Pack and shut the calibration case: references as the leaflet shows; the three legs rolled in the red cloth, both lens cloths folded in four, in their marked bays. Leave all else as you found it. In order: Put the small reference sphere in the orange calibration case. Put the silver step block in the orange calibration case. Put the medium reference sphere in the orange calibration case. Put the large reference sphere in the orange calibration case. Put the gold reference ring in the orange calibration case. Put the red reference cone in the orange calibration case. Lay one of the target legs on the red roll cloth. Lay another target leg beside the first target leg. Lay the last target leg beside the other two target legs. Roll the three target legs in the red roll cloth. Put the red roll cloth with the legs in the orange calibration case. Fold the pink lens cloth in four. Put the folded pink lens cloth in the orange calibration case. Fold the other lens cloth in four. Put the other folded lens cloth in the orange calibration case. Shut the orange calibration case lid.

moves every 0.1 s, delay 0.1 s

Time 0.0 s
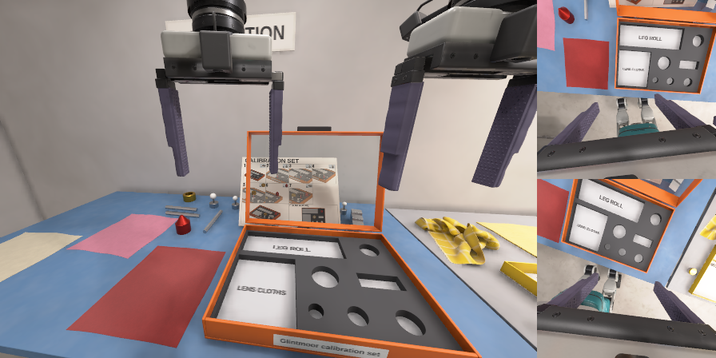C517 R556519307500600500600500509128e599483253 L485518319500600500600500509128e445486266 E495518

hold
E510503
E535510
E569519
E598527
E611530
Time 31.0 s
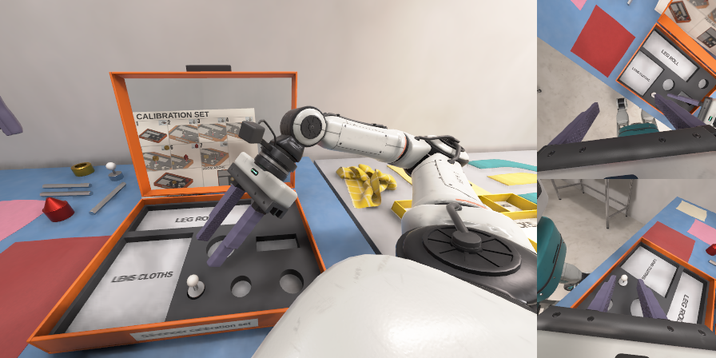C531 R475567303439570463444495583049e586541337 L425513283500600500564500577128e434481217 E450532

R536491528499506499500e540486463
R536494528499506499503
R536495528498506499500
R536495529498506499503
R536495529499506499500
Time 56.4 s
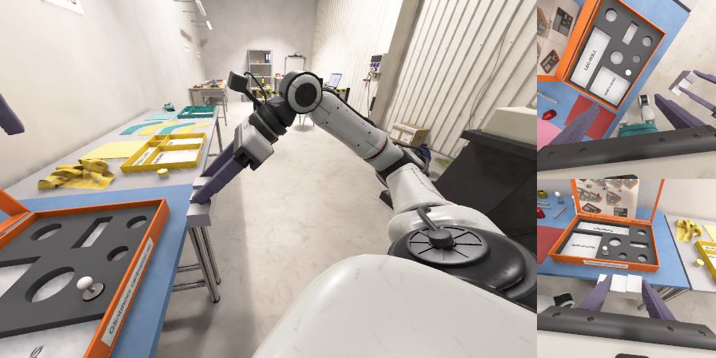C531 R465554329427568490486500599067e577549342 L426513283500600500564500577128e434481217 E450532

R499498499 B500500486
B500500491
B500500495
R500499500
hold
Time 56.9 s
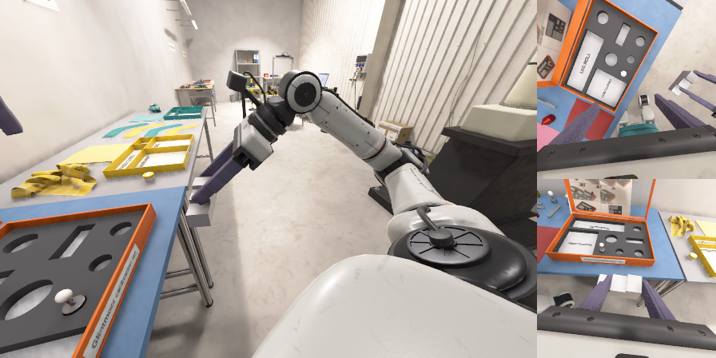C531 R465554329428568490486500599067e576549342 L425513283500600500564500577128e434481217 E450532

hold
E502500
E513500
E536500
E565499
E594498
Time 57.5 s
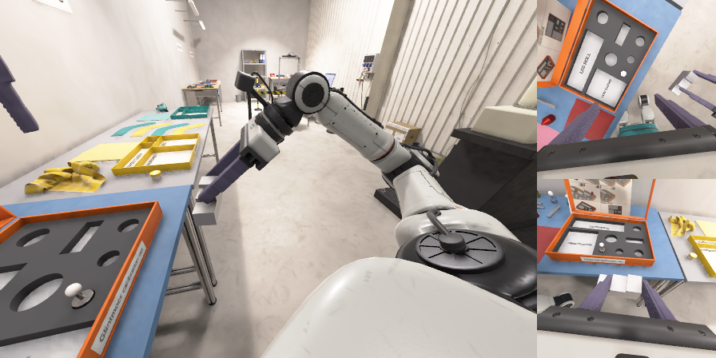C531 R470554331427568494492500600067e582549338 L428513287500600500568500573128e433481220 E453532

E620497
E641497
E655497
E661497
E659497
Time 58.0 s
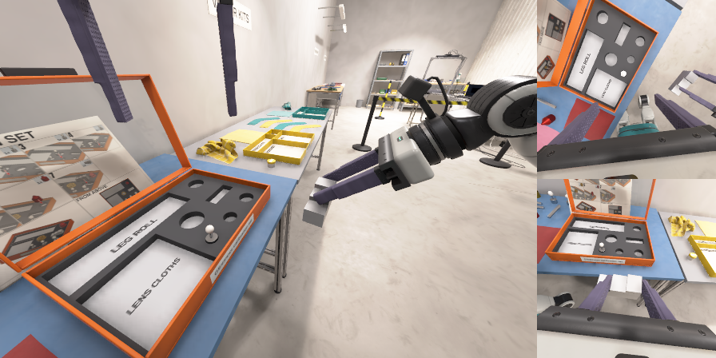C531 R538554328438568539554500584067e631550266 L478514319500600500599500517128e442481263 E490531

E649497
E631497
E608497
E579498
E547499
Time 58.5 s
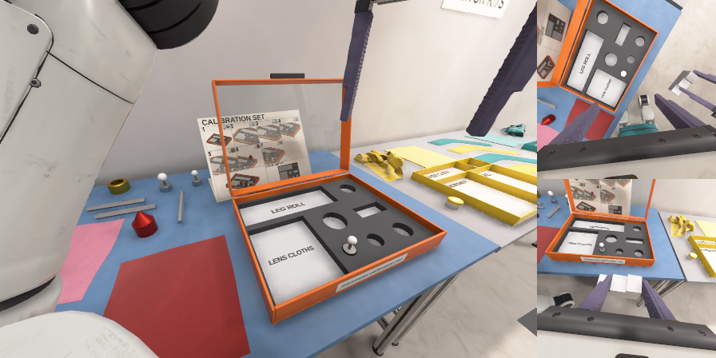C530 R598555273484568572598500521067e619550162 L549514308500600500582500442128e484482295 E536530

hold
hold
hold
hold
hold
